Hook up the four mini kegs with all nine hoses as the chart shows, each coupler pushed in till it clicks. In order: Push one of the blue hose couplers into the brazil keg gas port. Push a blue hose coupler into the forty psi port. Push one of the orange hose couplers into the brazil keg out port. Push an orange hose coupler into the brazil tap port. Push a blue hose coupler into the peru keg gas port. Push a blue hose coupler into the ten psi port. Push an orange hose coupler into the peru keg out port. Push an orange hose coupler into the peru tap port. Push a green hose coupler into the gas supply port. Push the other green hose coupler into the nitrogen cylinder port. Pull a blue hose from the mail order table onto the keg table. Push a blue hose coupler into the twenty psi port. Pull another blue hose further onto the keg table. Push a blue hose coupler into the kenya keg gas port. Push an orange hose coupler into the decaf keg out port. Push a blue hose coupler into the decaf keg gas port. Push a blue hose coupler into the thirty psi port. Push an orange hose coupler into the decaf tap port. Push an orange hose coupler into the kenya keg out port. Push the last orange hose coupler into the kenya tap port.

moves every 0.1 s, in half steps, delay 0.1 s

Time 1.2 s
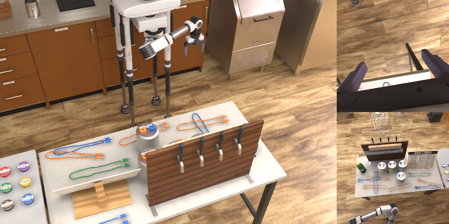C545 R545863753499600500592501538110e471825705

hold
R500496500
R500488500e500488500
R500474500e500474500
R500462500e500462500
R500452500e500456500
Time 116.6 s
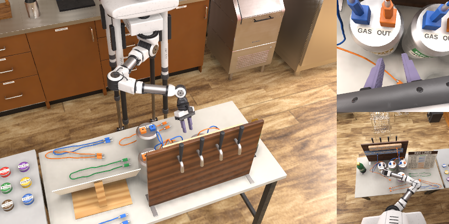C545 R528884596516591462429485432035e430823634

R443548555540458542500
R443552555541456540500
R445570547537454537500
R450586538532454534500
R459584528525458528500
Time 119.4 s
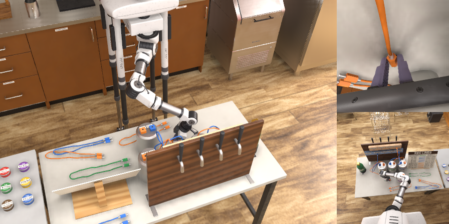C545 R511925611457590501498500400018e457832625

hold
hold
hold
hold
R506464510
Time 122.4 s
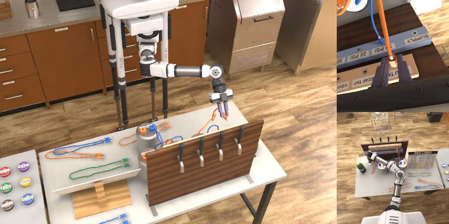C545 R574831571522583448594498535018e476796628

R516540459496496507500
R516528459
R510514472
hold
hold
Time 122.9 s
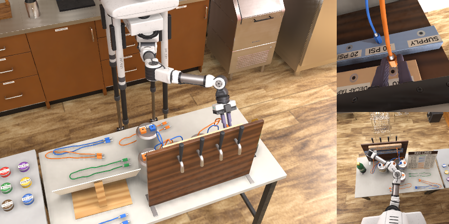C545 R578839561520582446592502538018e483802627

hold
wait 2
R497496495500498500500
R494490492
R492488492502498501500
R494492492
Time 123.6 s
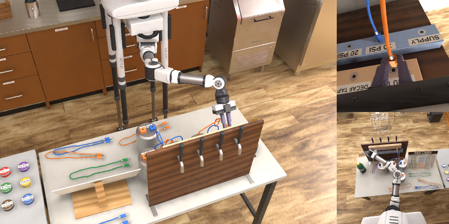C545 R577838561521582446592502539018e482801627

R498498491
R505500491
R505500491
R505500491
R504500493
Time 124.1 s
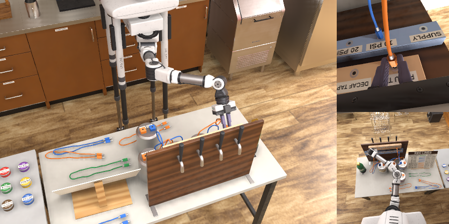C545 R577837558521582447592502540018e484802628

R504500493
R502500492
R504502493
R504502495
hold
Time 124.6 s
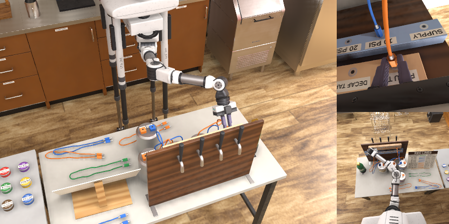C545 R577837557520582447592502539018e486802628

hold
R505504491497498497500
R506504485
R508506479496500499500
R510506478
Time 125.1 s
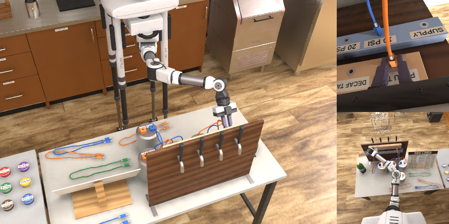C545 R578837556521582446592502540018e486802628

R511506476496500499500
R511506474495498496500
R510508478
hold
hold
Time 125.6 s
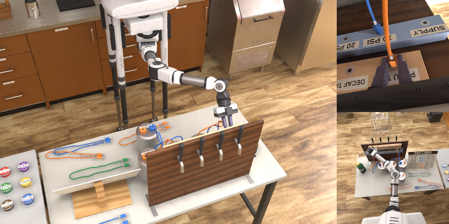C545 R578837554520582446592503539017e488803628

hold
R506506485497498497500
R505504491499498498500
R503502497501498498500
R502502501502498501500
hold
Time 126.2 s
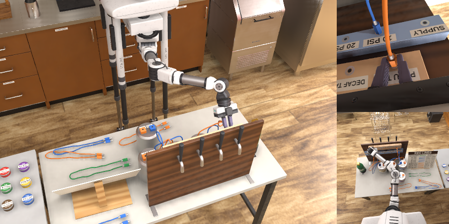C545 R578837554521582447592502539017e488802628

hold
R500502500500500500518
hold
hold
R500500500
hold
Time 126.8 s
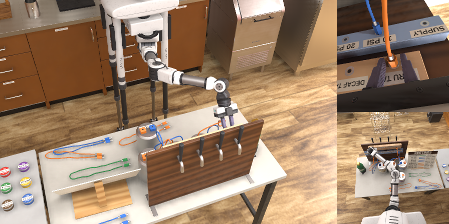C545 R578837554521582447592502539036e488802628

hold
hold
hold
R491466518
R478434535502498501500e468470504
R441424540503496503500e437464501
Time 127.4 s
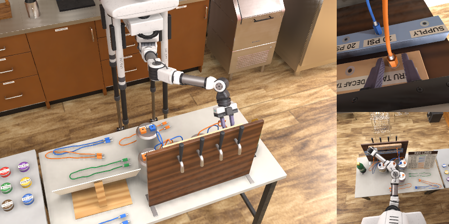C545 R577833557521582447592502540035e485799628

R404442533509496505500
R377464524513498506500
R368480519520498503500
R365490523525502499500
R364492527533508493500
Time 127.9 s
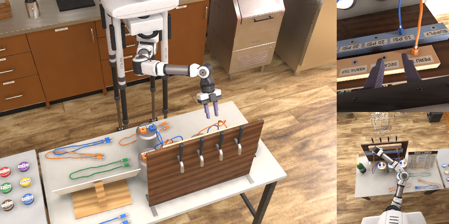C545 R550821564520588457591501542035e458794630

R364492533538512490500
R368492536541514488500
R369492538541518487500
R368494540543524487500
R367496538542528485500
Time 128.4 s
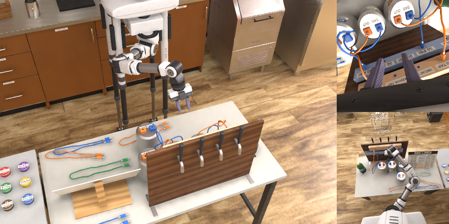C545 R516819573526595484594479527035e434798636

R368500536538532484500
R368504534535538485500
R368506534533544484500
R369510532532548482500
R369512530532550482500e418522571
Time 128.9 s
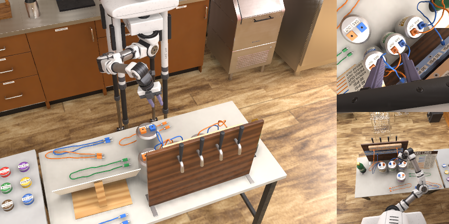C545 R486819582536593502593464491035e416803645

R370516526532554482500e424510579
R371520524531556484500e433514577
R376534521531554484500e441530571
R384552515533552484500e452538559
R396574507533546486500
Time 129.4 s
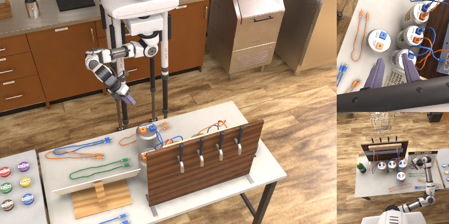C545 R449825589554584505566461436035e394812668

R411594498532540490500
R432612489530532496500
R451622482525524499500
R471630477520516503500
R485632473517510505500
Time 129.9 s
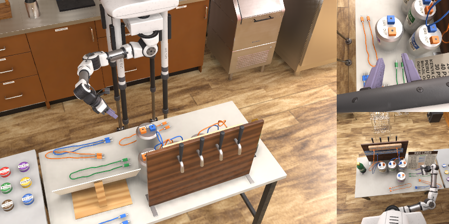C545 R431852587561578509540478411035e392826670

R498632470512506508500
R504634470510504507500
R504632470510502509500
R505632468510502509500
R507628469510502509500
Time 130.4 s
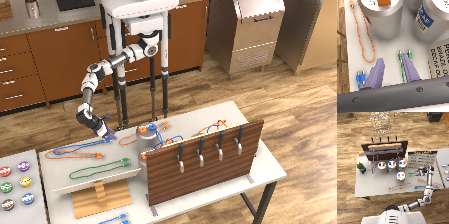C545 R430886579557580516537491408035e401839659

R506624471509502507500
R505602476507502506500
R503578482505502505500
R501542488
R501514496501500502500
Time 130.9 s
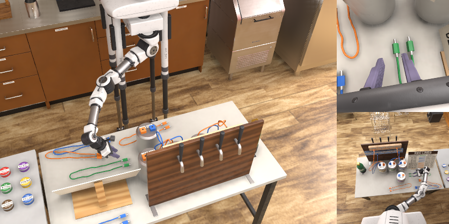C545 R431912573554581520536499407035e413846649

hold
R500498500
R502504499
R514518502502504492500
R527534508504510485500
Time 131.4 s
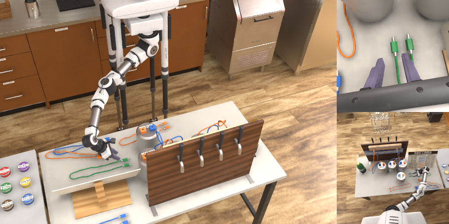C545 R432914573553582521536500407035e414847648

R532542511505510483500
R530540510503506488500
R529534508502504494500
R525528507
R515518504
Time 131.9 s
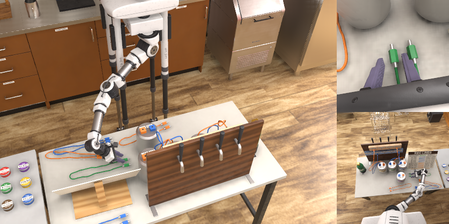C545 R440924575563575520530500405035e417855650

hold
hold
hold
R500500500500500500464
hold
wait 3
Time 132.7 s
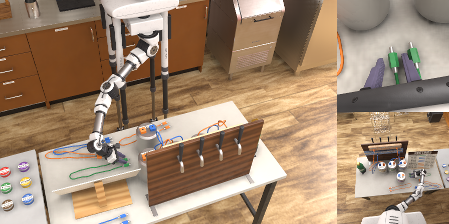C545 R441925576563575519530500405024e417856650

hold
hold
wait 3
R498478499499500502500
R499454498496500505500
R494436492488504513500e445462533
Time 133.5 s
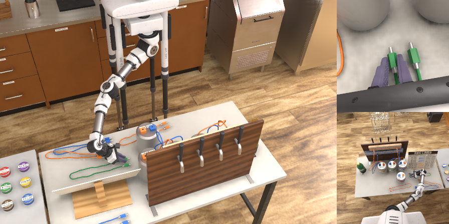C545 R441922575562576519530500405017e414854652

R493432490480508519500
R493428490477508523500
R493426488477508525500
R494426486474510526500
R492422485474510526500
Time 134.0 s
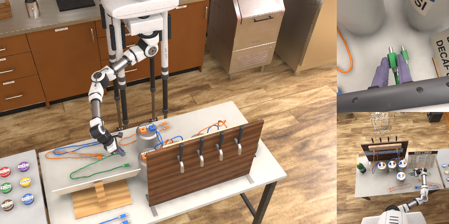C545 R439904573547588501525488404017e399841662

R490402485474510526500
R488380484469512529500
R486360482461514535500
R485348479455518542500
R485342479451524540500
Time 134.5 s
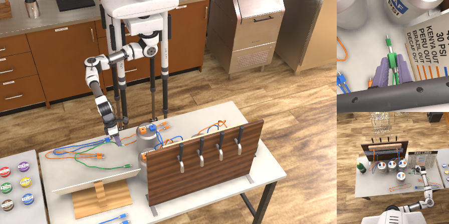C545 R436875569519593470521466408017e392818671

R486342482451528536500
R489342489450532530500e504408532
R490338491449534525500e509420527
R491340495448534517500e512432524
R492344498447534510500e505470512
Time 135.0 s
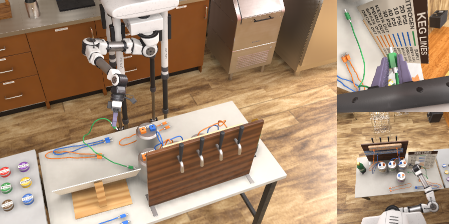C545 R433834565480571432512433427017e393795679

R493346502447532504500e503488505
R494350507447530498500
R502350515447526487500
R511354528450520480500
R526368542456512471500
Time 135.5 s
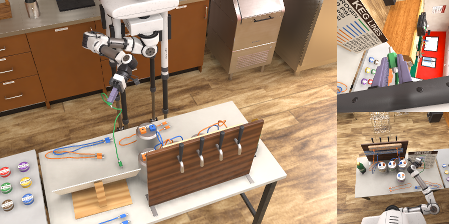C545 R433794568461535415494407464017e394790682

R537386554465504463500
R547410561474496460500
R555428565482492460500
R561440565489490457500
R568446562490490454500
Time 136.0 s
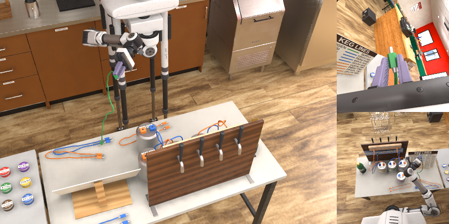C545 R444768583471524407462408489017e393790684

R578450563492488448500
R588452566494486446500
R602460572499482446500
R617474578503476445500
R631494582508468448500
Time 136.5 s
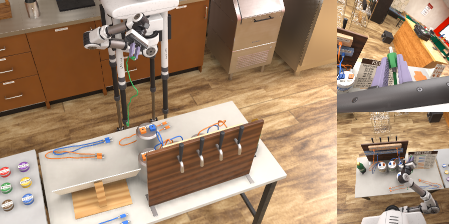C545 R467756601495527404426435486017e397789676

R638508580511464453500
R643514575512462456500e540508432
R637514567511464460500e544506431
R590510542508476473500
R537504516
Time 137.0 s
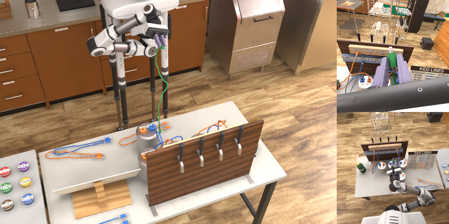C545 R501758620534529410414470458017e406790662

hold
hold
hold
hold
hold
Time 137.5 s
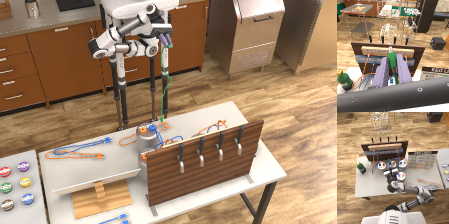C545 R503758620536529411415472456017e406790661

R500502500
hold
hold
hold
hold
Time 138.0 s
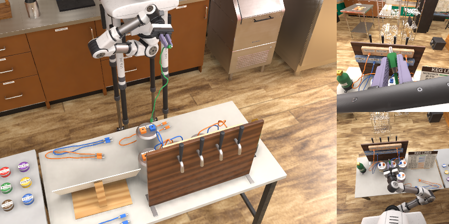C545 R503758620536529411415472456017e406790661

hold
R563502522505488483500
R625504543512476464500
R658506552515470454500
R657506548517470453500
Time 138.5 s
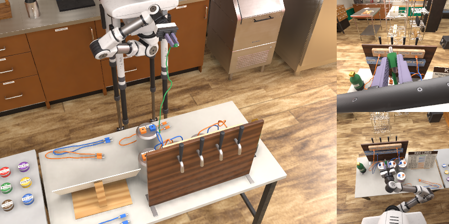C545 R519759626549526417416488446017e416787653

R656502543519472453500e597500427
R657500540521472454500e607504430
R658500538521472454500
R649500533520472458500
R621498527518476466500
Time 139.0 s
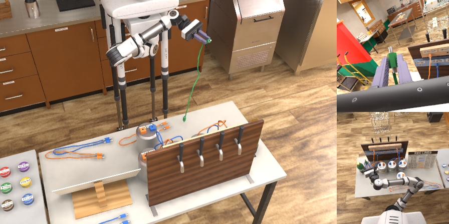C545 R559759636576513436436530430017e443788636

R594498520514482473500
R579498516513484477500
R577504513514484479500
R584534505528488487500e572532479
R590570496545492496500e578538480
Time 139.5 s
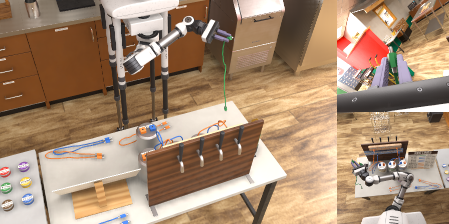C545 R583759641587503451457553427017e462795629

R587600485552496506500e577542484
R578618472552500514500e565542489
R548624453537506525500
R516622436519512534500
R496614426508512538500
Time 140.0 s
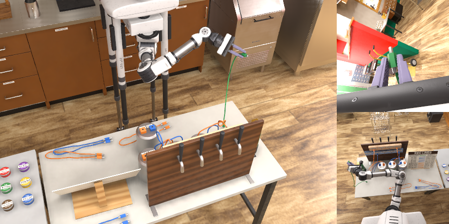C545 R601787633584531456449572453017e475804626

R491610421502512538500
R491610419498510537500
R490608416494510538500
R490606416494508538500e508500500
R490604416494508538500
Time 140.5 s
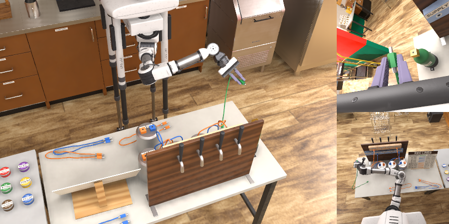C545 R599816612565556448424550459017e476807626

R488604416494508538500
R488604416494508538500
R488604416494508538500
R490600418494508536500
R492590425493506531500
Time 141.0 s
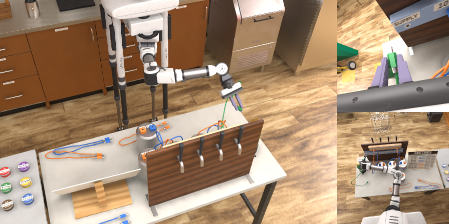C545 R596843590539571441409519463017e485810626

R493576434495506526500
R500556442497504518500
R508538450497502510500
R513526452499500504500
R516520457
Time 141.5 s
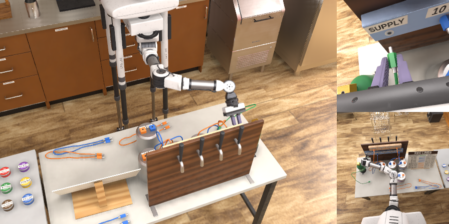C545 R596859574524575438406502466017e495815627

R510512472
R505504491498500499500
hold
hold
hold
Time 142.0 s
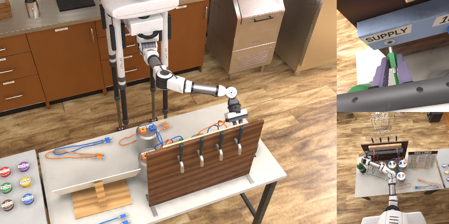C545 R598861569524574438406501466017e497816628

hold
hold
hold
R501500496504498501500
R502500492506498502500
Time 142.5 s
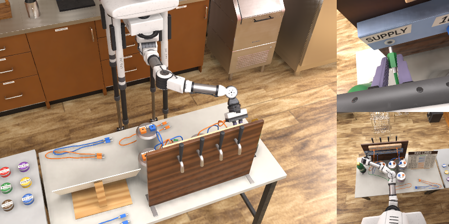C545 R598861569524575438406501465017e497816628

R503500490
R504500493
R504500493
R504500493
R502500492
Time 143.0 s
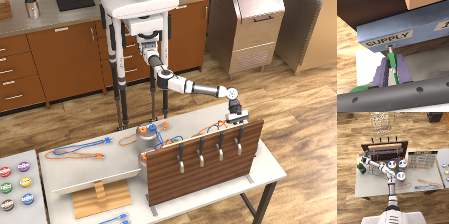C545 R599862567524576440406501465017e499817628

R502498492
R502498492
R504500493
hold
hold
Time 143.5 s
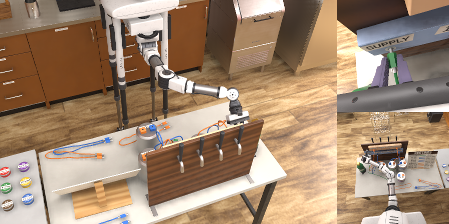C545 R599861565524576440406501465017e500817629

R501500496
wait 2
R505502491498500499500
R506504485496500499500
R507504481
R508504479496498499500
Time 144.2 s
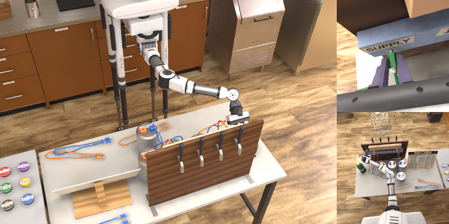C545 R600861564524576439406501465017e501817629

R511504476
R511506474495498496500
hold
R508506479495500496500
hold
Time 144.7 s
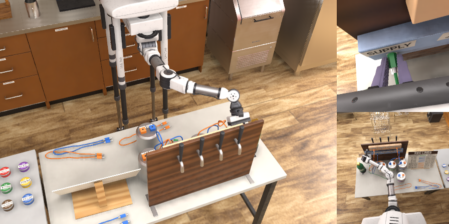C545 R600861563524576439406501465017e502818630

R507506481
R506504487499500498500
R504502493501500498500
R501500498
R499500502502500501500
hold
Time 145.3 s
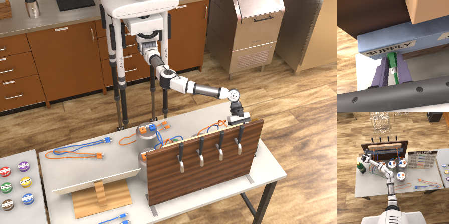C545 R600861563524576439406501465017e502817629

hold
hold
R499500502500500500518
hold
hold
hold
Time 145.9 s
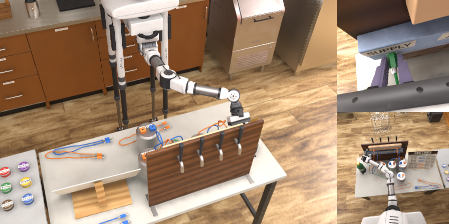C545 R600861563524576440406501465026e502817629

hold
hold
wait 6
R490468520500500500507
R481436545
R475412568501498498500
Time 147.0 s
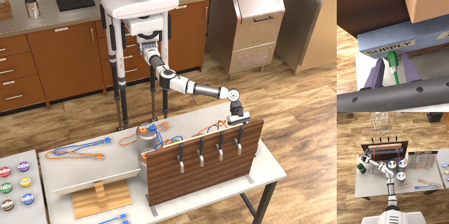C545 R599857566523576440406501465035e498813629

R471412581502496499500
R470414591504496499500
R469416597505496497500
R468418601505496497500
R465420602505494497500
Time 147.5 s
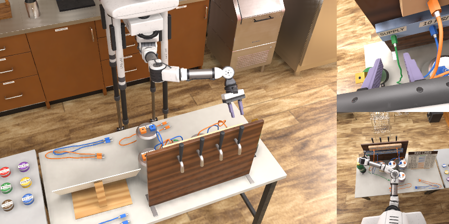C545 R591835588527577442408504462042e485800628

R466426607506494500500
R463436610505492504500
R461454618508488508500
R457476623508484515500
R457510623511480522500
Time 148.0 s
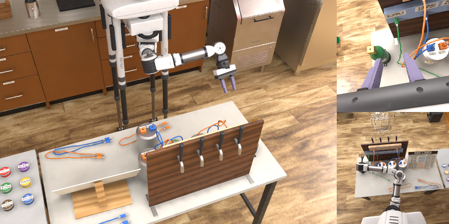C545 R582819617530580448411503455042e477790631

R457542619511476526500
R457570609512474530500
R458590598514472533500
R457602586513468535500
R452608574513466537500
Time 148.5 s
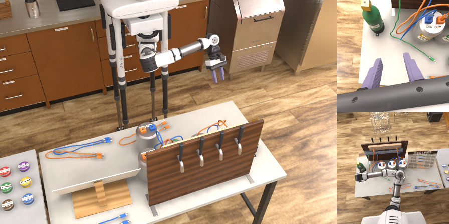C545 R571834644519590461424488436042e479792630

R445612562511464536500
R440614552511460536500
R434612538510458538500e498552485
R428612526510456538500
R423610516508456538500
